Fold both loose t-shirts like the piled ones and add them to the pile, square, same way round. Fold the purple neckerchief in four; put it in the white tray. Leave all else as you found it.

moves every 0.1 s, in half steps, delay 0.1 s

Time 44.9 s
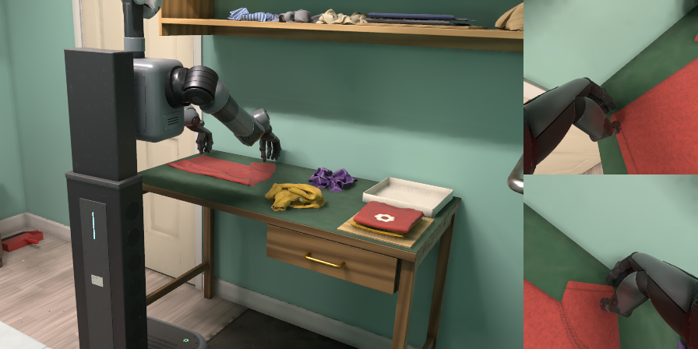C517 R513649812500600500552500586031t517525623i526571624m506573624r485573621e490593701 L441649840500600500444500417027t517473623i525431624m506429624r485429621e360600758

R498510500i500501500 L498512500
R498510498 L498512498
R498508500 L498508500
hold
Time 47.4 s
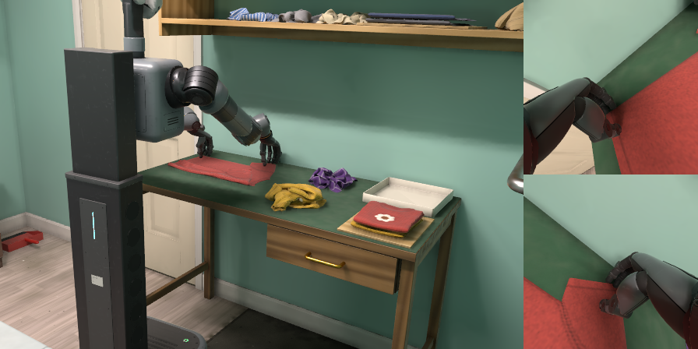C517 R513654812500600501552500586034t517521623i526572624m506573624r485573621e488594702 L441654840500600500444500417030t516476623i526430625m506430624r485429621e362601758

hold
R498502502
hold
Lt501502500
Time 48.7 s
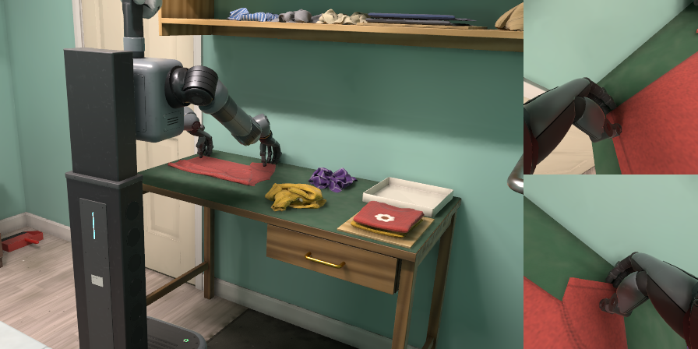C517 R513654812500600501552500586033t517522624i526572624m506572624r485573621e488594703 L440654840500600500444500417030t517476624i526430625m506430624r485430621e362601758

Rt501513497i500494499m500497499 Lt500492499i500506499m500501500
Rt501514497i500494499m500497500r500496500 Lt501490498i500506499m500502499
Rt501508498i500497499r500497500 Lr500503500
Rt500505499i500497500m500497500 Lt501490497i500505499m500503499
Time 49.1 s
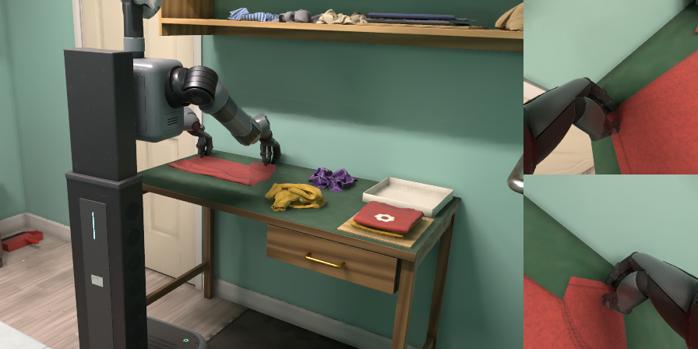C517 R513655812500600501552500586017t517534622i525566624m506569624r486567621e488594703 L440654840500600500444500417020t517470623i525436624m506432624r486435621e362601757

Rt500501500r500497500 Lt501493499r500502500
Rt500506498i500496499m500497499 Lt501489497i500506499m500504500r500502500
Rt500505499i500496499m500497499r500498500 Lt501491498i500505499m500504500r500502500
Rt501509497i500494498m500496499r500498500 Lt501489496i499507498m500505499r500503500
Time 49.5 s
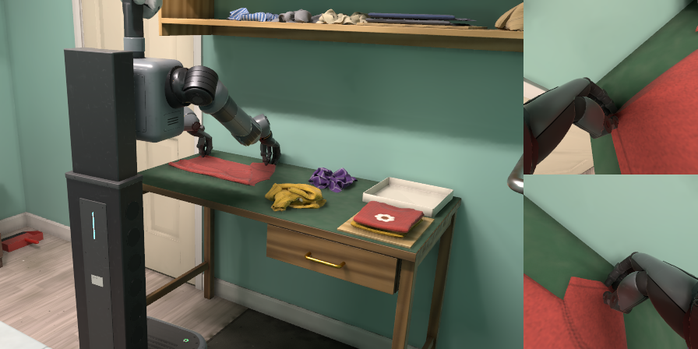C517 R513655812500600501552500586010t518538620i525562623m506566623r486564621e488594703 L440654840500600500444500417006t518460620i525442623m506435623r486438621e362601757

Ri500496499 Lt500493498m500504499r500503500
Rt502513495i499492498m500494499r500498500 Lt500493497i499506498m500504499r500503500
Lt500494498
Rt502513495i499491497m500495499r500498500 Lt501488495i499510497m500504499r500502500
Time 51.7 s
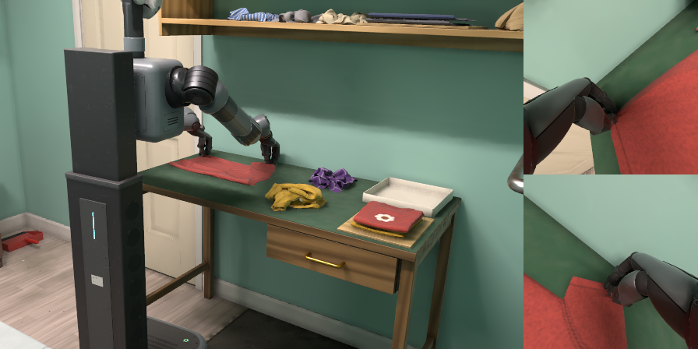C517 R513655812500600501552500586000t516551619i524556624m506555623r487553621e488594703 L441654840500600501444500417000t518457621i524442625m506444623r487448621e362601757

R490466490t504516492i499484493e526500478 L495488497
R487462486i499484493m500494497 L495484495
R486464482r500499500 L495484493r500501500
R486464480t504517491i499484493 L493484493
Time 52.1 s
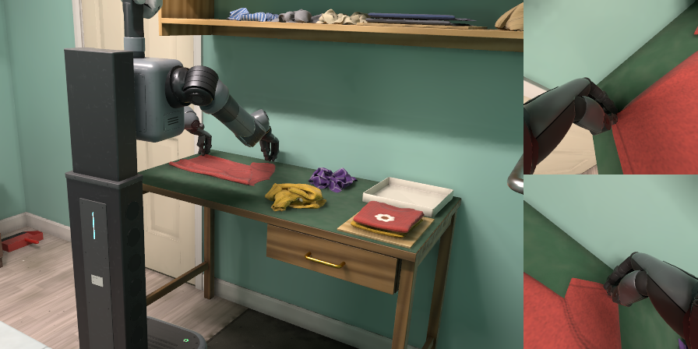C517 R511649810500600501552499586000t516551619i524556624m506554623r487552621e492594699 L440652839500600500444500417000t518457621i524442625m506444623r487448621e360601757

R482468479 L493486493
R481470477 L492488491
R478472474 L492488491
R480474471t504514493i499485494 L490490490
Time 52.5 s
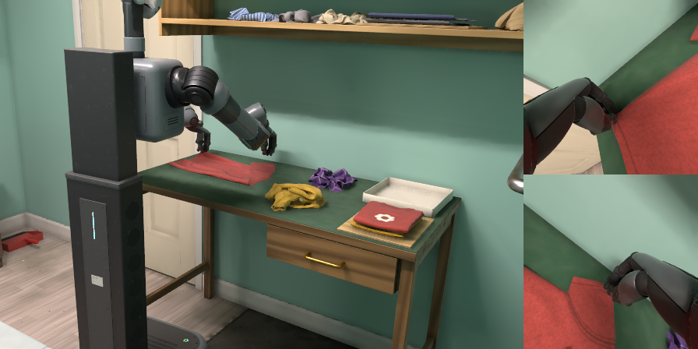C517 R508641805500600501552499586000t516551619i524556624m506554623r487551621e495596694 L439648837500600501444500417000t518457621i524442625m506444623r487449621e358602757

R478476472t502506496i499490496m500497499 L490490490
R478478472t501499499i500495498m500499500 L490490490
R478484470t500491502i500499500m500502501 L490492490
R475486468t500492502i500500501 L490494490e488500500
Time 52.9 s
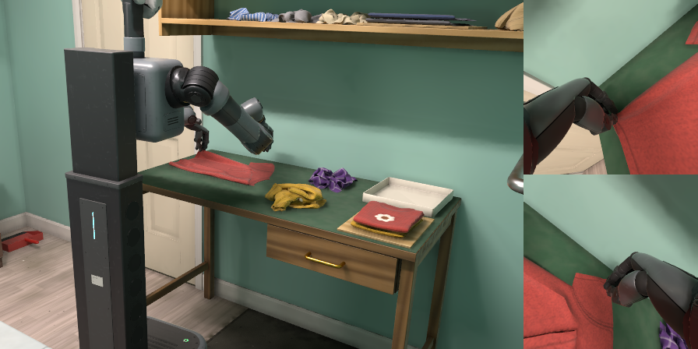C517 R504636799500600501552499586000t516549619i524556624m506554624r487551621e497598688 L437646835500600501444500417000t518457621i524442625m506444623r487449621e355603756

R475490466t500493502 L490496490
R475494466t499491503m500499501 L489498488
R473498467t500495502i500497500m500496501e510508469 L489500488
R473502469i500497500m500496500 L490500490
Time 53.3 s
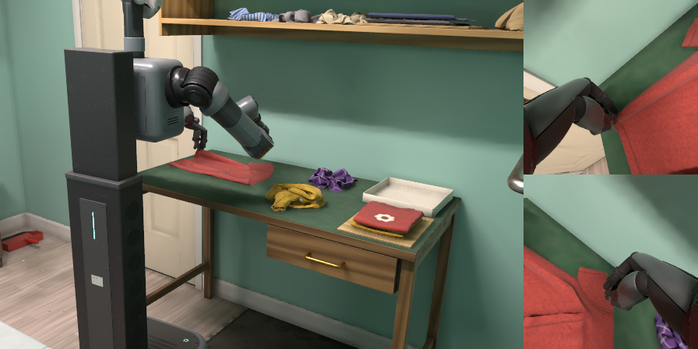C517 R499633792500600501552499586000t516541621i524556625m506556625r487551621e498601682 L435645832500600500444500417000t518457621i524442625m506444623r487449621e352604755

R475506468t501501501i500497500 L490502490
R475510468 L489504488
R476512470t500503500i500498499m500499500 L490506490
R478516472t500504500 L490506490
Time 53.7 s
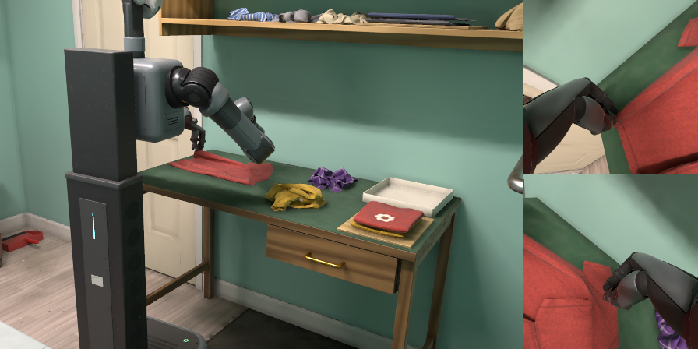C517 R494634784500600501552499586000t516538623i524553626m506552625r487551621e499603676 L433645830500600500444500417000t518457621i524442625m506444623r487449621e349605754

R483516477t501510497i499493497m500496498 L492508491
R489510488t503520491i499487494m500493496
Rt503521491i499486494 L498502500
Rt502512495i499491496m500496498
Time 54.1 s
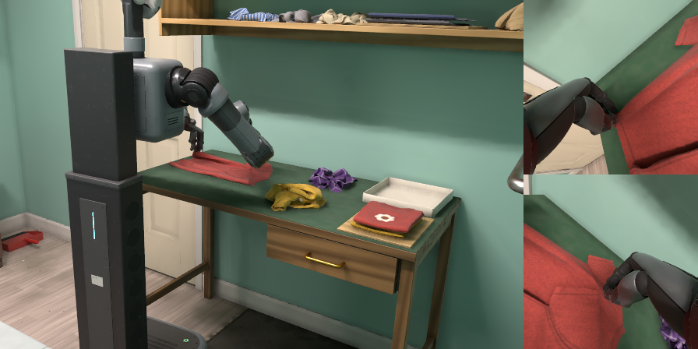C517 R491636779500600501552500586000t516543623i524551625m506550624r487551621e498605672 L432646828500600501444500417000t518457621i524442625m506444623r487449621e347606752

R501502504t502506497i500495498m500498499r500501500
R507504515500498500500t501497499i500504500m500506501r499508501
R514504528500494500500t500482501i502516502m500517502r498519501
R519506533500494500500t500475501i502523501m500521501r498522500
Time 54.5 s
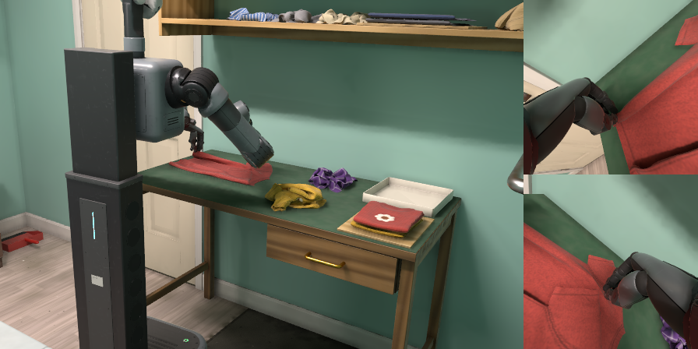C517 R491637781500600500551500586000t516542622i524552625m506551624r487553622e498605673 L432646828500600500444500417000t518457621i524442625m506444623r487449621e347606752

R519508535500494500500t500477501i502521500m500520500r499514499
R517506535500494500500i501513499r499509499
R517506533500494498500t500495500
R516506531500494498500i500502500
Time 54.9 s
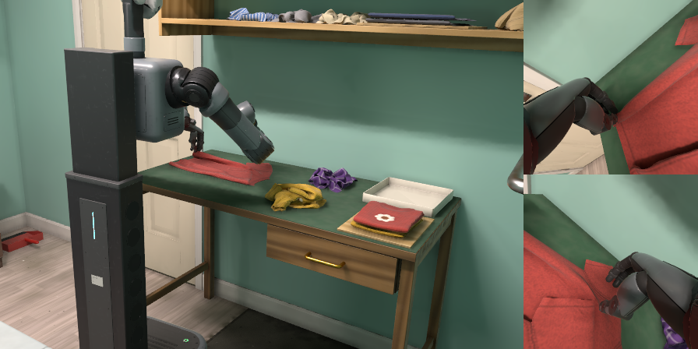C517 R496638788499600500547500588042t516517623i526576625m506575625r485574621e498602678 L432646828500600500444500417000t518457621i524442625m506444623r487449621e347606752

R519506533500494500500t501501501i500499500
R519508533500494500500
R519508533502494500500
R516510531502494500500
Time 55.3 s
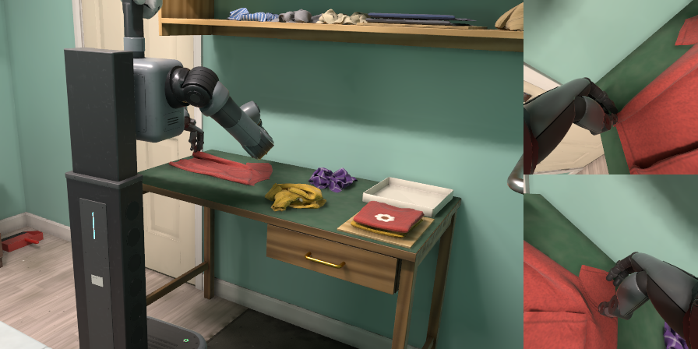C517 R500639795500600499543501590044t517516624i526577625m506577625r485577621e498600684 L432646828500600500444500417000t518457621i524442625m506444623r487449621e347606752

R516512529500494500500
R516518529500494500500
R516524527500492498500
R513530526502492498500
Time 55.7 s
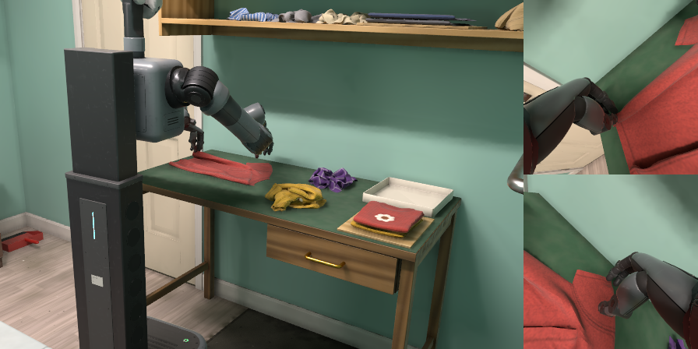C517 R504642801500600500539501592043t517517624i526577625m506577625r485577621e497597689 L432646828500600500444500417000t518457621i524442625m506444623r487449621e347606752

R511532524502492500500
R513532524500492500500
R511528522500494500500
R507516513
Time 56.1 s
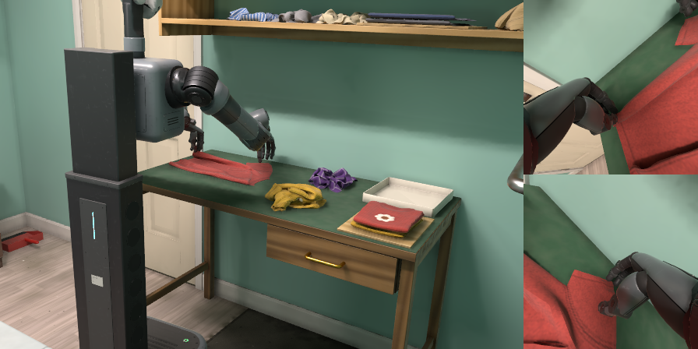C517 R507649806500600500533500594043t517517624i526577625m506577625r485577621e495595694 L432646828500600500444500417000t518457621i524442625m506444623r487449621e347606752

R501506504
R498500500
hold
hold
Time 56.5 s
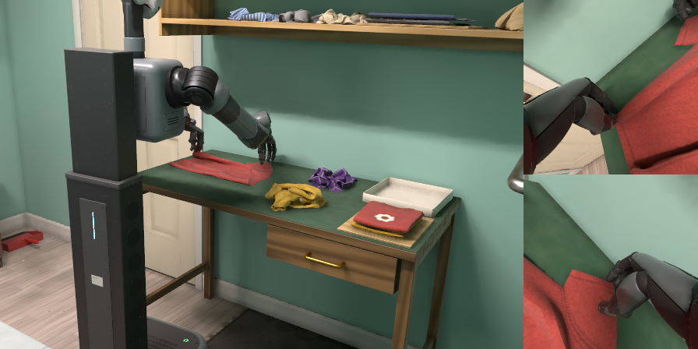C517 R508651808500600500532500595043t517517624i526577625m506577625r485577621e494595696 L432646828500600500444500417000t518457621i524442625m506444623r487449621e347606752

hold
R496502503
R496502503500498500500
hold
hold
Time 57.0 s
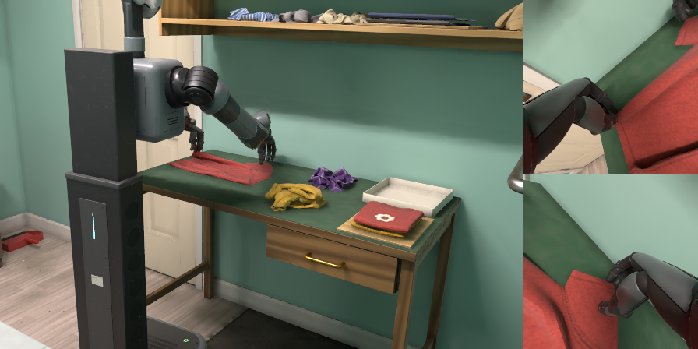C517 R508651808500600500531500595043t517517624i526577625m506577625r485577621e494595696 L432646828500600500444500417000t518457621i524442625m506444623r487449621e347606752

R498510498
R497516496
R497520495
R497518496
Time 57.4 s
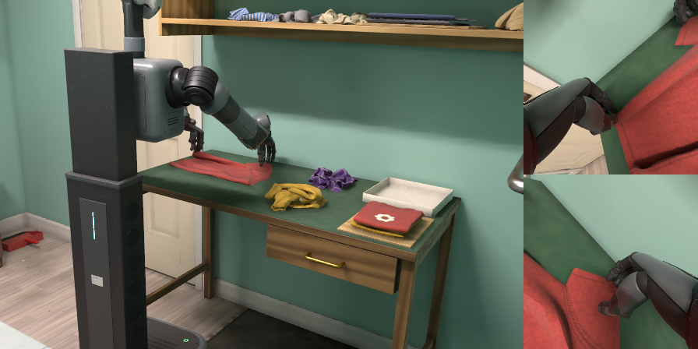C517 R508653808500600500531500595043t517517624i526577625m506577625r485577621e493595696 L432646828500600500444500417000t518457621i524442625m506444623r487449621e347606752

R497514496
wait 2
R498504500
Rt500499499m500500499
R498506500t500498499i500500499
R498508500
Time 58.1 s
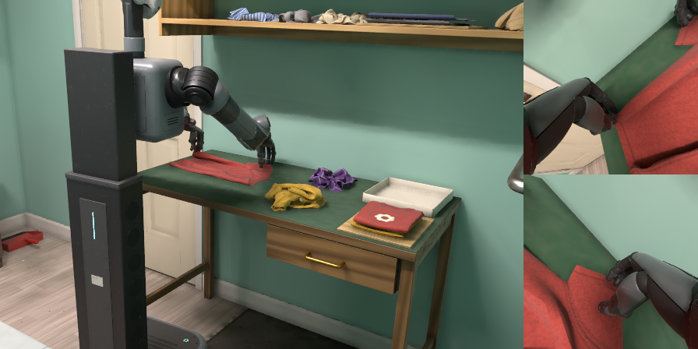C517 R508654807500600500531500595043t517517624i526577625m506577625r485577621e493596696 L432646828500600500444500417000t518457621i524442625m506444623r487449621e347606752

hold
hold
Rt500502501i500498501m500498501r500498500
Rt500505500i500498500m500499500r500495500
Rt501515498i499492499m500496499
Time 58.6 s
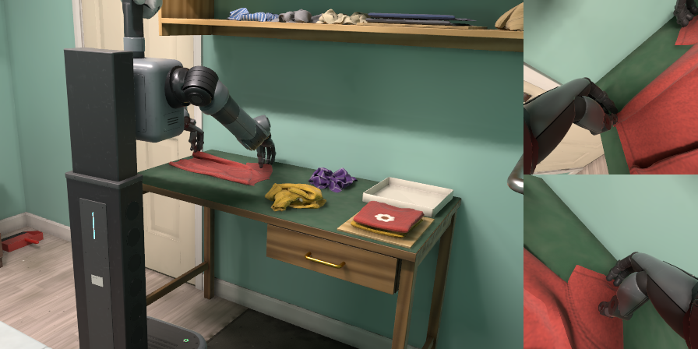C517 R508655808500600500531500595043t517517623i526576625m506577625r485576621e493596696 L432645828500600500444500417000t518457621i524442625m506444623r487449621e347606752

Rt502524495i499487498m500493499r500496500
Rt502525494i499487498m500492499r500497500
Rt501515496i499490498m500493499r500496500
Rt500503500i500496499r501494500
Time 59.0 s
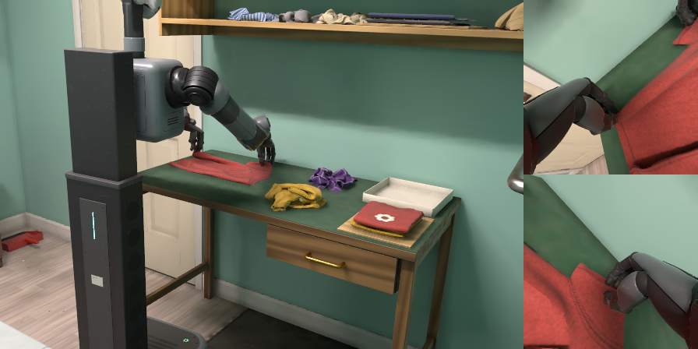C517 R508655808500600500531500595009t518541619i525564623m506570623r485571621e493596696 L432646828500600500444500417000t518457621i524442625m506444623r487449621e347606752

Rt500497502i500499500m500497500
Rt499490504i500504502m500500501r500499500
Rt499486504i500506502r500502500
Rt499486503i501506502m500501501r500503500
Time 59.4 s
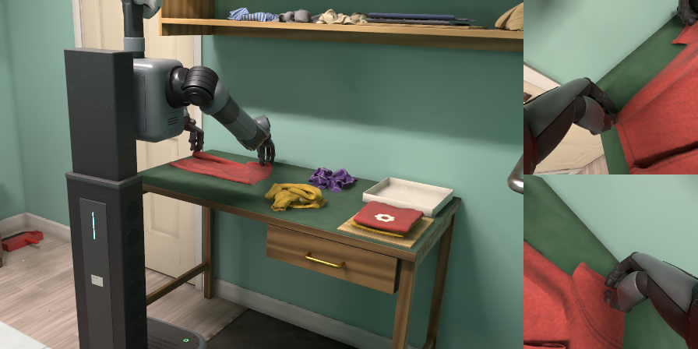C517 R508655808500600500531500595012t518537621i525563623m506567623r486566621e493596696 L432645828500600500444500417000t518457621i524442625m506444623r487449621e347606752

Rt499495502i500504501m500502501r500498500
Rt499497501
Rt500503500i500499500m500500501r500496500
Rt500508498i500496499m500498499r500497500
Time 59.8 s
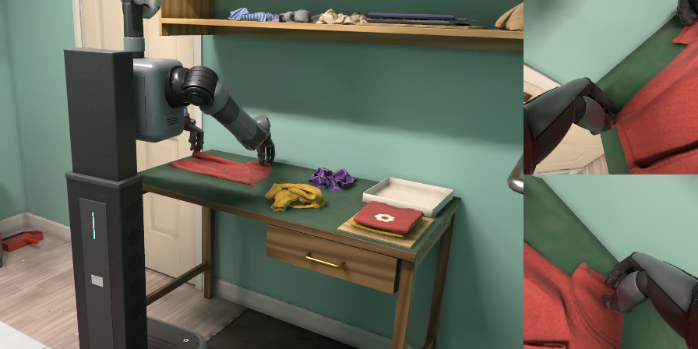C517 R508655807500600500531500595020t517531623i525566624m506568624r486565621e493596696 L432645828500600500444500417000t518457621i524442625m506444623r487449621e347606752

Rt501515496i499492498m500496499
Rt502522492i499488497m500493498
Rt503521491i499488496m500493498r500499500
Ri499490497m500493498r500498500
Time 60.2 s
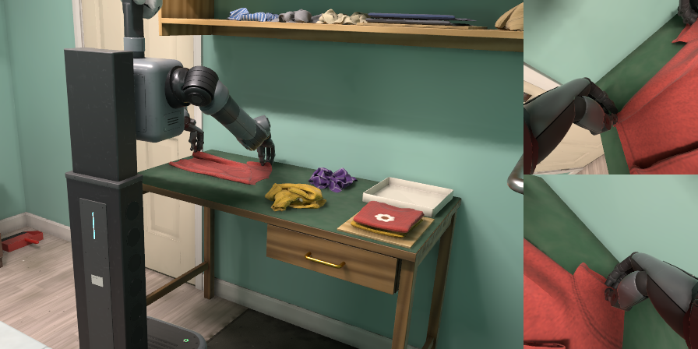C517 R508655808500600500531500595000t517545619i525559623m506563623r486563621e493596696 L432646828500600500444500417000t518457621i524442625m506444623r487449621e347606752

Rt503515493i499489496r500497500
Ri499488496m500496499r500497500
Rt503516493i499487496m500496499
Rr500498500
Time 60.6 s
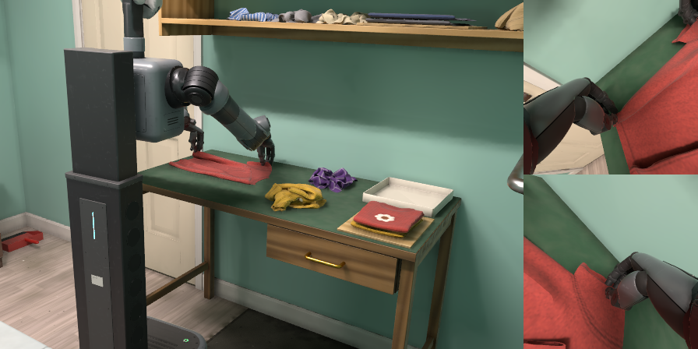C517 R508655807500600500531500595000t517546619i525560623m506559622r486560621e493596696 L432645828500600500444500417000t518457621i524442625m506444623r487449621e347606752

Rt503517492i499486495m500495499r500498500
Rr500498500
Ri499485495r500498500
Rt503518491m500495498
hold
Rt503519491i499485494m500495498r500499500
hold
Ri499484494
Rm500494498
Rr500499500
hold
R498500498500502500500t503520491
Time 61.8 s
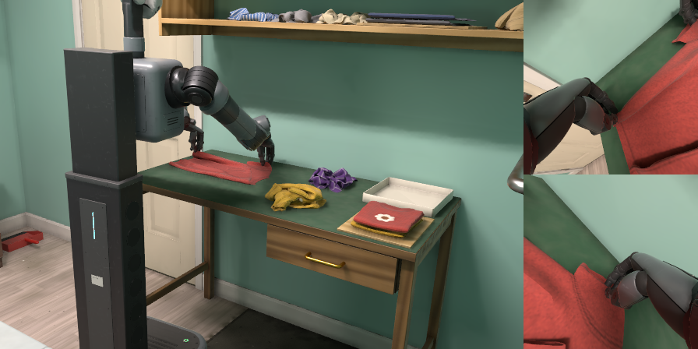C517 R508655807500600500531500595000t517546620i525559624m506558623r487555621e493596696 L432645828500600500444500417000t518457621i524442625m506444623r487449621e347606752

R495488495500504500500
R495478493500506500500t503520490i499483493
R494472491500508498500m500493497r500499500
R490472490500508500500e515498485
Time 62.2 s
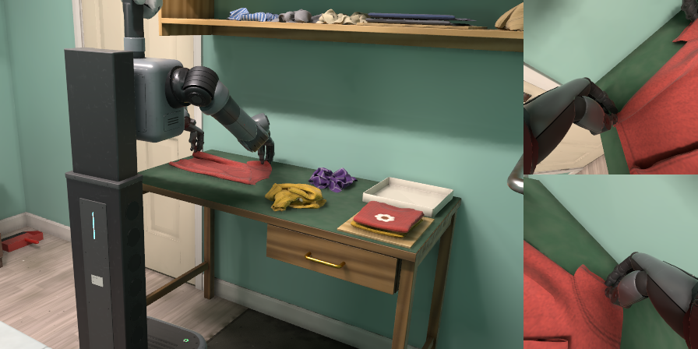C517 R507652806500600500534500594000t517546620i525560624m506558623r487555621e494597694 L432646828500600500444500417000t518457621i524442625m506444623r487449621e347606752

R489472488500506500500t503520490
R491476485500506500500
R489478484498506500500
R487476484498506500500
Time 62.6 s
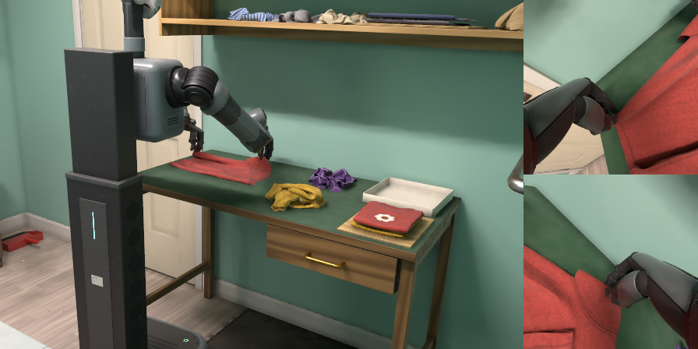C517 R505646803500600500539500592000t517546620i525560624m506558623r487554621e496597691 L432646828500600500444500417000t518457621i524442625m506444623r487449621e347606752

R486478482500506500500
R489486486500506500500
R493494493
hold
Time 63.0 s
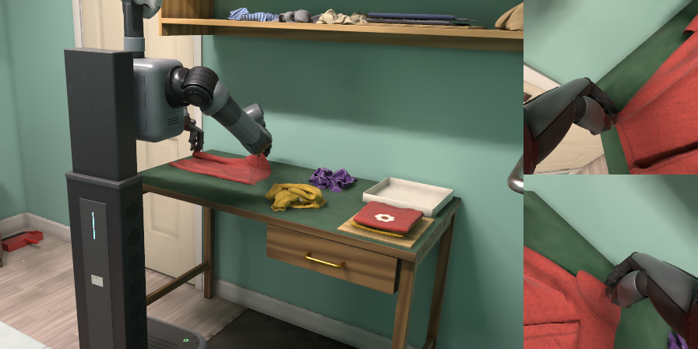C517 R503642800500600500543500590000t517546620i525560624m506558623r487554621e497598688 L432645828500600500444500417000t518457621i524442625m506444623r487449621e347606752

hold
hold
hold
R495492493500502500500 L500500502
R489484486 L503498505
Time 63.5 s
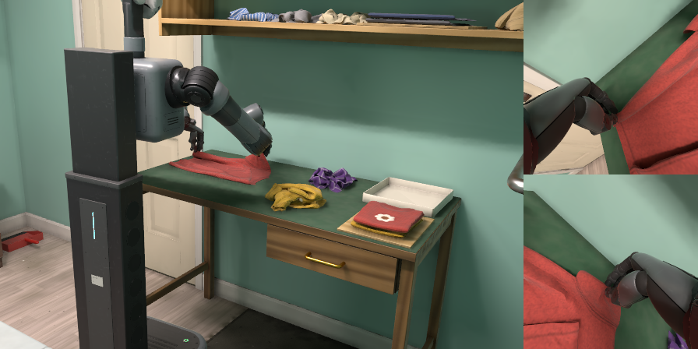C517 R503642800500600500543500590000t517546620i525560624m506558623r487554621e497598688 L432646828500600500444500417000t518457621i524442625m506444623r487449621e347606752

R488480482500504500500 L504498507
R488480482500506500500 L502498508
R488482482 L501500506
R486484480500504498500 L501500506
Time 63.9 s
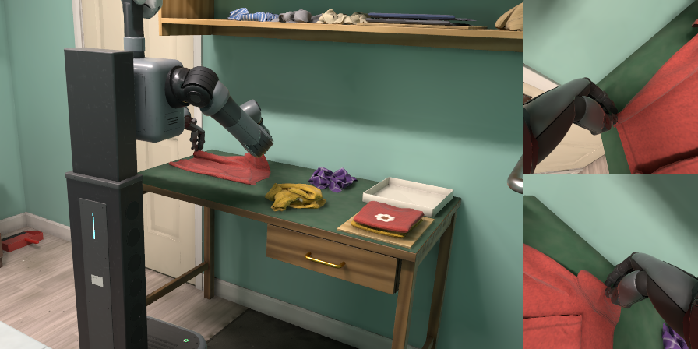C517 R501637796500600500546500589000t517546620i525560624m506558623r487554621e498599685 L433645830500600500444500417000t518457621i524442625m506444623r487449621e349605753

R486486480500506500500 L501500506
R485490478498506500500
R485496476 L500502500
R483502475500502500500 L498504498
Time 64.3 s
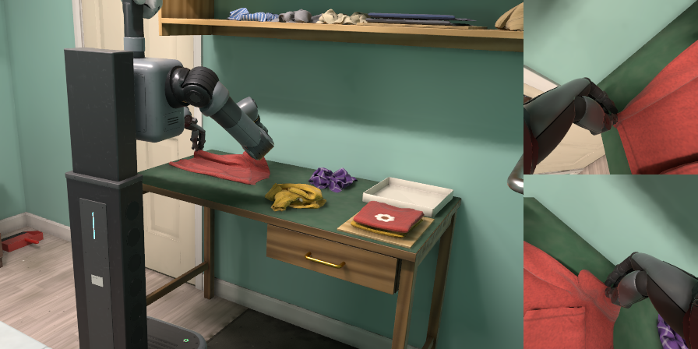C517 R498634791500600500549500587000t517546620i525560624m506558623r487554621e498600682 L434645830500600500444500417000t518457621i524442625m506444623r487449621e349605754

R483506475500504500500 L495506497
R482512473 L495506495
R480514473500502500500 L495508493
R483518475500502500500 L493510493
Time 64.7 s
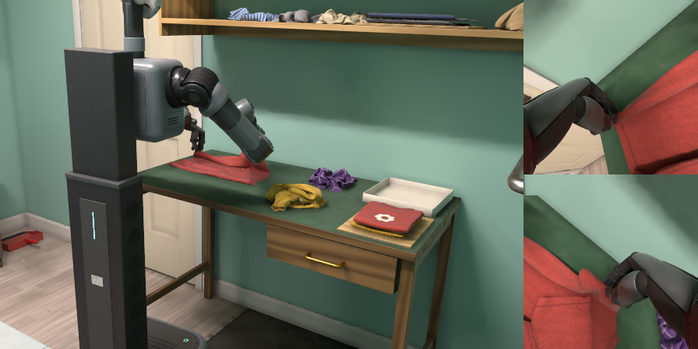C517 R495636785500600500551500586000t517546620i525560624m506558623r487554621e498603678 L433645829500600500444500417000t518457621i524442625m506444623r487449621e349605753

R485520478e503506475 L493510493
R486524480e503506475 L495510495
R486526480e501508475 L495510495
R486528482 L495512495
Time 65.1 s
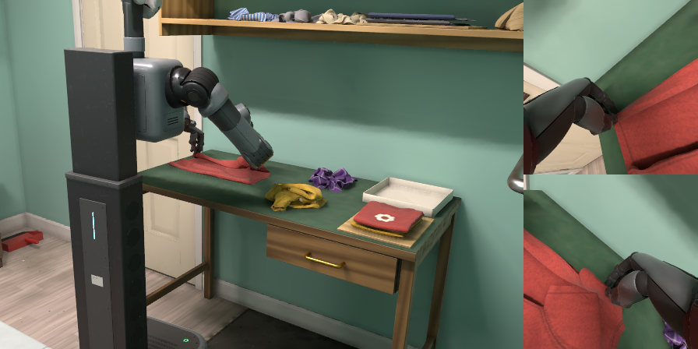C517 R492640780500600500552500586000t517546620i525560624m506558623r487554621e498605673 L432647828500600500444500417000t518457621i524442625m506444623r487449621e348606752

R489528484 L495512497
R489530484 L495512497
R489530484 L495512495
R489528486 L495512495
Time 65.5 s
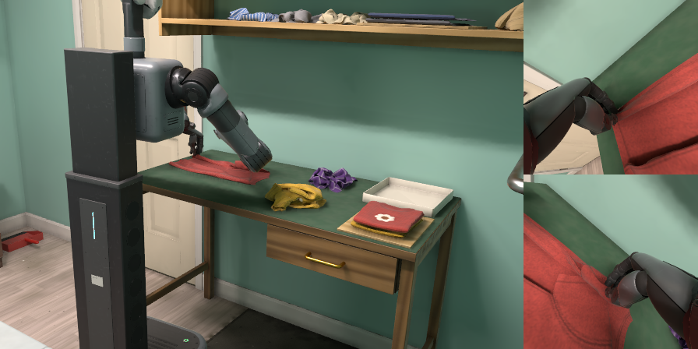C517 R490646777500600500552500586000t517546620i525560624m506558623r487554621e497607669 L432650827500600500444500417000t518457621i524442625m506444623r487449621e347607751

R492516491
L498504500
hold
hold
hold
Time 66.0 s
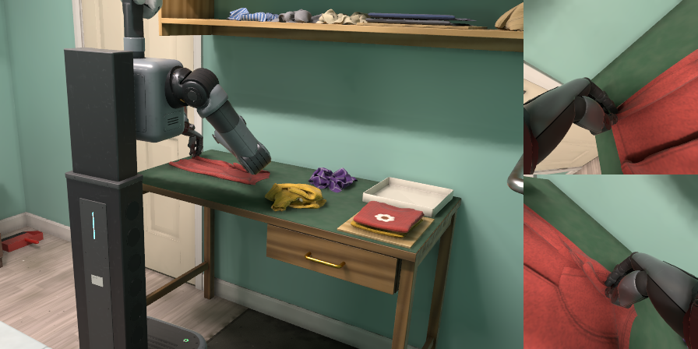C517 R489649775500600500551500586000t517546620i525560624m506558623r487554621e496609666 L431651826500600500444500417000t518457621i524442625m506444623r487449621e346608750

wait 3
L498502500
hold
hold
R495500497 L495502497
R492500491 L492502491
R492500489 L490502490
R492500489 L490502490
